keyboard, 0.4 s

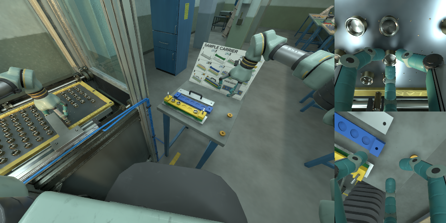R 332 373 494, -12 99 8, 79 14 -60, 48, tips 0 -47 147, 21 12 146, -21 13 146. L -583 479 404, 0 100 0, 12 0 99, 20, tips 0 18 146, 16 -9 146, -16 -9 146. Base. Head 8 47. Camera 532, 0 73 68, 100 0 0

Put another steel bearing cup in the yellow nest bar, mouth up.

R> x1 L> r21 x15
